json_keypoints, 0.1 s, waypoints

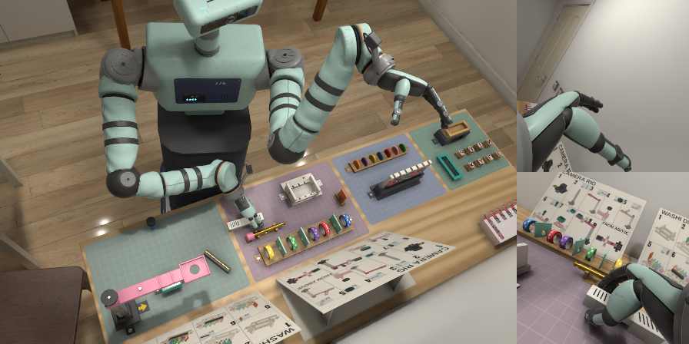R 406 146 18, 7 45 -89, 96 22 19, 40, tips 13 13 104, 18 66 105, 4 66 105. L 492 349 659, 99 -6 -12, -7 -100 -3, 81, tips 13 10 103, 18 -89 104, 3 -89 105. Base. Camera 854 -74 1172, -46 19 -87, 13 98 14
{"right": {"points": [397.4, 91.1, 124.2, 377.1, 138.9, 11.9, 434.9, 152.4, 23.5], "thumb": [12.7, 12.9, 104.3], "index": [17.9, 65.8, 105.1], "middle": [3.7, 66.0, 105.1]}, "left": {"points": [372.9, 356.4, 674.0, 488.5, 299.0, 657.5, 495.0, 399.3, 660.7], "thumb": [12.7, 10.3, 103.3], "index": [17.8, -89.0, 104.3], "middle": [3.4, -89.5, 105.3]}, "base": [0.0, 0.0, 0.000]}

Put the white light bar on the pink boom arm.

{"right": {"points": [397.2, 91.4, 124.4, 383.4, 140.7, 13.4, 428.2, 151.1, 22.3], "thumb": [12.8, 19.7, 104.3], "index": [17.9, 58.2, 105.1], "middle": [3.8, 57.8, 105.1]}, "left": {"points": [372.8, 356.1, 674.1, 488.3, 298.5, 657.7, 495.0, 398.8, 660.7]}, "base": [0.4, 0.7, 0.000]}
